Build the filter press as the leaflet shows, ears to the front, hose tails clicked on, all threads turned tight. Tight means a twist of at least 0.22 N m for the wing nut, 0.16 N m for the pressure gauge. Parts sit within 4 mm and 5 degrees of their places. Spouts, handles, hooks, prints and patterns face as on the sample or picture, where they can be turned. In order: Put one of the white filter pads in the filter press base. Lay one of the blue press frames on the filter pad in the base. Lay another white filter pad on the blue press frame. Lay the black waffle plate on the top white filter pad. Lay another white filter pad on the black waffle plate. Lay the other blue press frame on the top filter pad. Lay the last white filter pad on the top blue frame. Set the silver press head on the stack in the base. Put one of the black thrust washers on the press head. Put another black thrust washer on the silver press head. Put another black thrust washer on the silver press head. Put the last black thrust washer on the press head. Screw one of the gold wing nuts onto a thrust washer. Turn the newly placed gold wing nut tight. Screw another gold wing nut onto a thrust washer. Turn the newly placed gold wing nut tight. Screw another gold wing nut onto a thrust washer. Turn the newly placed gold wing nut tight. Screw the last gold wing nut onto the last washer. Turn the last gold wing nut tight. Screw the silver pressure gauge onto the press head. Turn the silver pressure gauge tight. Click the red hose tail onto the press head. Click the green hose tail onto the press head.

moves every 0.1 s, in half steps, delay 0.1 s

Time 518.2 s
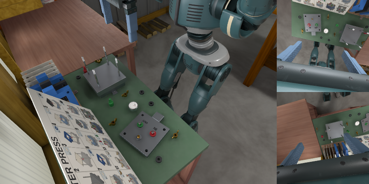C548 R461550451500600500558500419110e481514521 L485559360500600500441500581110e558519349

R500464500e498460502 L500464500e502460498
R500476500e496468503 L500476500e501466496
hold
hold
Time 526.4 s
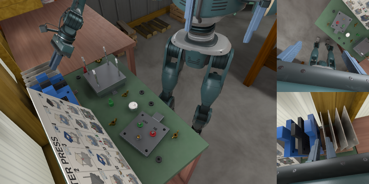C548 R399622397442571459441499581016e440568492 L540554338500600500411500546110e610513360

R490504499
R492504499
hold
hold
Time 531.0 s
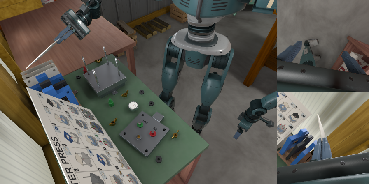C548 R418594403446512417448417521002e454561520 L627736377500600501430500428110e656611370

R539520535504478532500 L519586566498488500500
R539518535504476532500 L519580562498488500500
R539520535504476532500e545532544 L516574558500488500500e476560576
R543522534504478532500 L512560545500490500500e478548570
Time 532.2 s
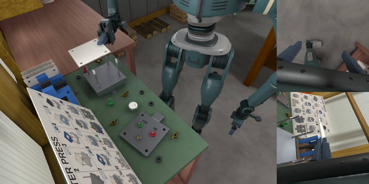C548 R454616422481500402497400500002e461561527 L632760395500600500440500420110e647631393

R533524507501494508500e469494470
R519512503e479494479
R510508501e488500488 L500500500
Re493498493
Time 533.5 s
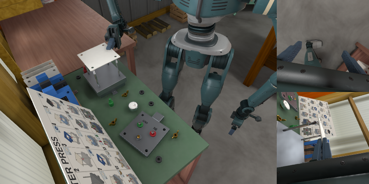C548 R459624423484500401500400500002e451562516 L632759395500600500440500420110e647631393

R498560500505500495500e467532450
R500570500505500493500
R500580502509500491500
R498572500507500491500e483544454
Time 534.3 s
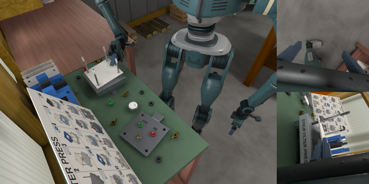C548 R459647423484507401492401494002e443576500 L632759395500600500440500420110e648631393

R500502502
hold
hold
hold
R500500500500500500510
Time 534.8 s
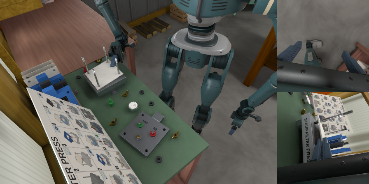C548 R459648423485507401492401494002e443576500 L632759395500600500440500420110e648631393

R498500500500500500506
hold
hold
R503500504
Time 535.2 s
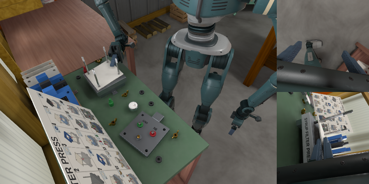C548 R458648423485508401492401494006e443576500 L632759395500600500440500420110e648631393

R506498511
R509498523
R513498535
R515492536500502498500
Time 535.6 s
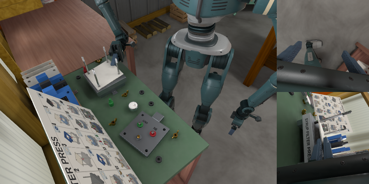C548 R460647427485508402492401493006e443575501 L632759395500600500440500420110e648631393

R510484531499504496500
R499466508499506492500
R485442478498512484500
R473422453495516480500
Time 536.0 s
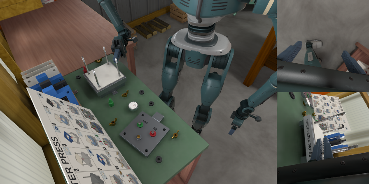C548 R461642431481508402488401494006e445569506 L632759395500600500440500420110e648631393

R468414444495518477500
R465414440497520476500
R463414441497520476500
R461420441494520475500
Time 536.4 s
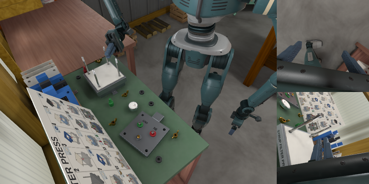C548 R454625419469510405471404500006e449560512 L632759395500600500440500420110e648631393

R453432440494520475500
R439450438496522472528
R425466438496522472500
R416478437496524470500
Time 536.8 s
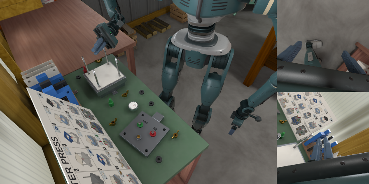C548 R442612406457513411454412509015e449560512 L632759395500600500440500420110e648631393

R412484436496524470500
R412488436496524470500
R410488436496524470500
R410488436496526470500
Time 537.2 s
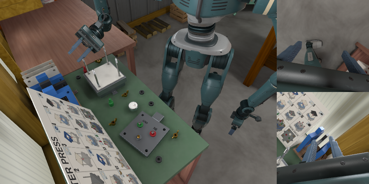C548 R424608392446521418439424521034e444566504 L632759395500600500440500420110e648631393

R410490436496526472500
R415492441496524472500
R427494452496524470500
R443500468498524470500
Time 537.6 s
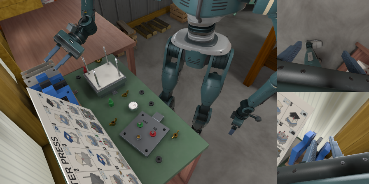C548 R406605380438530428429439535034e439571491 L632759395500600500440500420110e648631393

R464508485498524470500
R480510501496526470500
R492512513496526472500
R501514518496524470500
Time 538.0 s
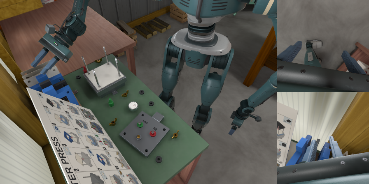C548 R399606377434542438425457550034e438572485 L632759395500600500440500420110e648631393

R503516518496524470500
R503516518496524470500
R501516518496524472500
R501514518496522472500
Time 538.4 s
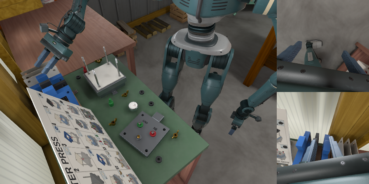C548 R400610381434554448428474564034e438572484 L632759395500600500440500420110e648631393

R503512518496522470500
R502512516496522472500
R502512514497520476500
R501510510497516480500
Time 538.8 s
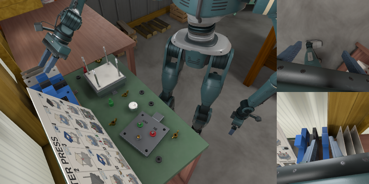C548 R400612385438565456436490576034e438572483 L632759395500600500440500420110e648631393

R501506508498512484500
R501504506499508490500
hold
R500502502500502498500
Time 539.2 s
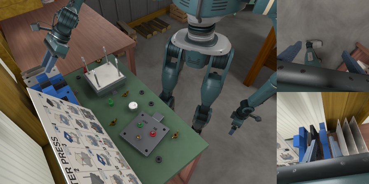C548 R400614386442571460442498581034e438571483 L632759395500600500440500420110e648631393

hold
hold
hold
R495508497
R489516491
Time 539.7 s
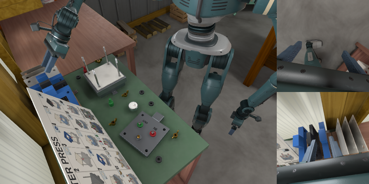C548 R400614386442571460442498582034e438572483 L632759395500600500440500420110e648631393

R480526487
R475530483
R477528483e497502480
R480524485e497500482
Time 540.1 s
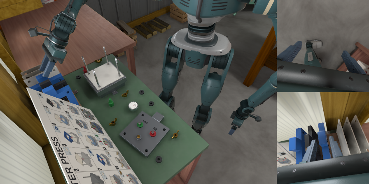C548 R396619383442571460442498581034e437573479 L632759395500600500440500420110e648631393

R484516488e500506486
R491512493
R493508497
hold
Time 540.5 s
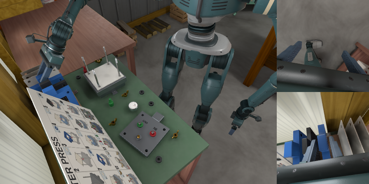C548 R393623381442571460442498581034e437574477 L632759395500600500440500420110e647631393

hold
R500500500500500498466
hold
hold
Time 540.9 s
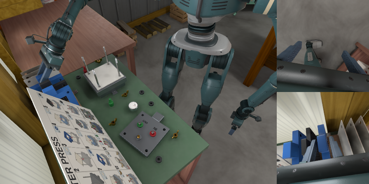C548 R393623381442571460442499581028e437574477 L632759395500600500440500420110e647631393

hold
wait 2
R500498500
R500492500
R500482500
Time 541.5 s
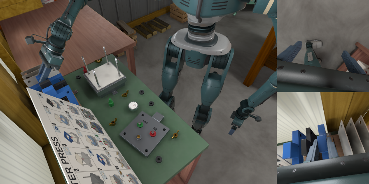C548 R393623381443572460442499581022e437574477 L632759395500600500440500420110e647631393

R500464500
R500452500
R502444500499500504500
R500438500499496506500
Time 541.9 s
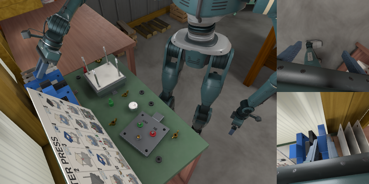C548 R393615381442571460442498581022e437572477 L632759395500600500440500420110e647631393

R500424498502492512500
R498412498503486520500
R499400496504480526500
R499396496504478530500
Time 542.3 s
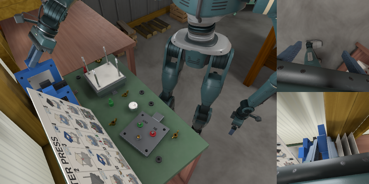C548 R393597381438565456435489575022e437569479 L632759395500600500440500420110e647631393

R499398496504478532500
R502406500503478532500
R509428507504478530500
R516456516504478530500
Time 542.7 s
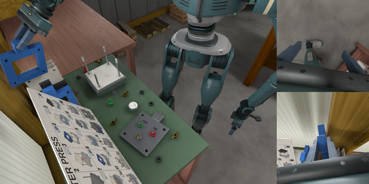C548 R393578381433552448428471563022e437566483 L632759395500600500440500420110e647631393

R524488525504478530500
R531512532504478532500
R536524537504478532500
R536528537504480530500
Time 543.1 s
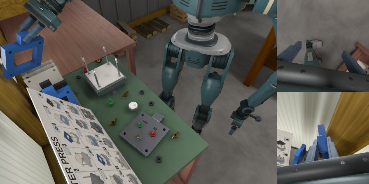C548 R399579387432539438428453550022e440565496 L632759395500600500440500420110e647631393

R536528537504480530500
R538528537506478529500
R538528539506478531500e528488559
R538528539504478532500e530492554
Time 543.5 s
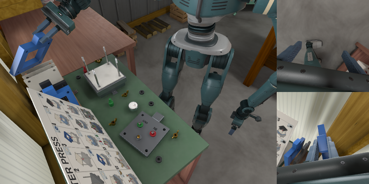C548 R407585394435527429433436537022e446562508 L632759395500600500440500420110e647631393

R538526537504478530500
R538526537504480530500
R538528537504480532500
R538528537504478532500
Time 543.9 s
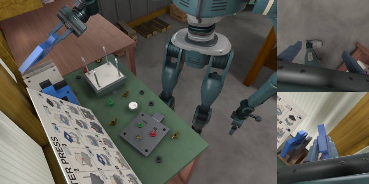C548 R415591402443516420443422525022e453560518 L632759395500600500440500420110e648631393

R540528537505478534500
R540528539505478534500
R545528536504478532500e533514536
R551530535504480532500
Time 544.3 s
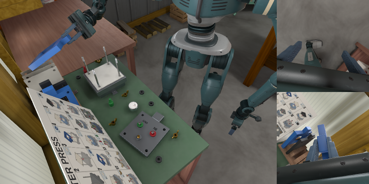C548 R424598410454508411458410513022e460561526 L632759395500600500440500420110e648631393

R565532533504480532500
R577534532504480530500
R589538530504480528500
R597538529504482528500
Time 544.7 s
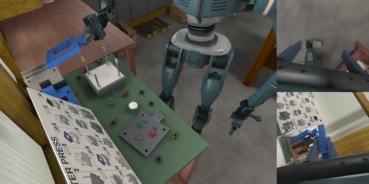C548 R440606417467503406476403505022e465561530 L632759395500600500440500420110e648631393

R597538529504482528500
R594536525504482526500e472480474
R582532523503484522500e460482459
R569528518503486520500e457490454
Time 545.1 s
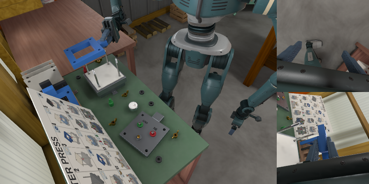C548 R459614423478502402492400500022e460557526 L632759395500600500440500420110e647631393

R552520513500490516500e462498459
R536514509500494512500e471504468
R521508505e481504478
R510502503499498504500e488500488
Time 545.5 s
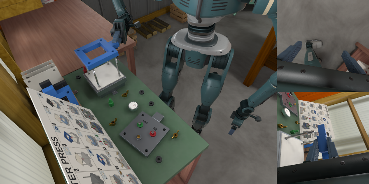C548 R467617425483501401499400499022e454557520 L632759395500600500440500420110e648631393

R504500499e493500493
hold
hold
hold
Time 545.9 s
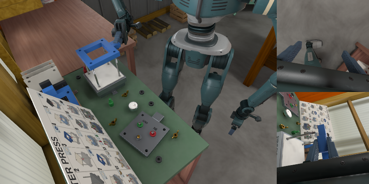C548 R468617425484501401499400499022e454557519 L632759395500600500440500420110e648631393

R500502500497500505500
R500506500
R502512500496500503500e481512476
R502518500496502503500e476518471
R500528498e475528465
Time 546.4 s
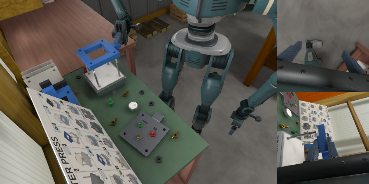C548 R468619425483499401501400501022e450560515 L632759395500600500440500420110e648631393

R500536498e475530463
R500548500e474540457
R500558500
R500566500
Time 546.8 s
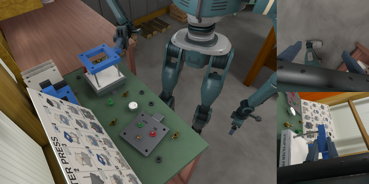C548 R468628425483498402501400501022e445568506 L632759395500600500440500420110e647631393

R500568500
R500566500e493558463
R500560500e498552470
R500546502e499538476
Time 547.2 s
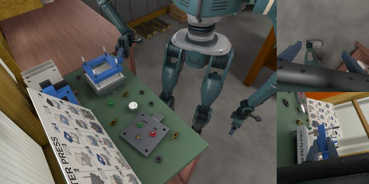C548 R468642425483498401501400501022e443580497 L632759395500600500440500420110e648631393

R500526500
R500514498
R500506500
hold
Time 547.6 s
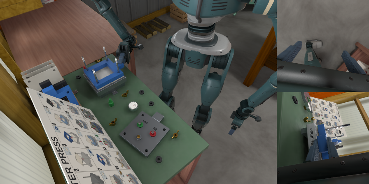C548 R468648425483499401501400501022e443584495 L632759395500600500440500420110e648631393

hold
R500500500500500500510
R500498500500500500504
hold
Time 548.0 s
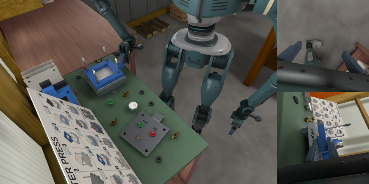C548 R468648425483499401501400501026e443584495 L632759395500600500440500420110e648631393

R503500508
R506502517
R512502531
R514500538
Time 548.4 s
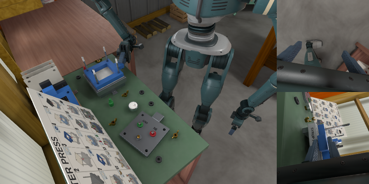C548 R469648428483499401501400501026e443584496 L632759395500600500440500420110e648631393

R508494543499502496500
R496484541499504492500
R473464534498510486500
R445446526495516478500
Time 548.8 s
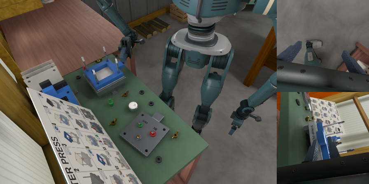C548 R468645437479499402496400502026e444579500 L632759395500600500440500420110e648631393

R428434522494520473500
R422432519494522471500
R423436513496522468500
R428446504494522469490
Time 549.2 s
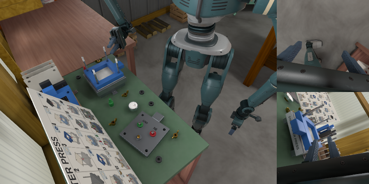C548 R453631441465502406476403507026e448561510 L632759395500600500440500420110e648631393

R430458494494522471500
R431468485496520470500
R432474477496520470500
R436480475496522470500
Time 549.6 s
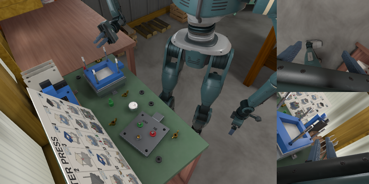C548 R438624438452508413457411516016e453551516 L632759395500600500440500420110e648631393

R438482472494522471500
R438480472494522471500
R436480473496522470500
R438482472496522470500
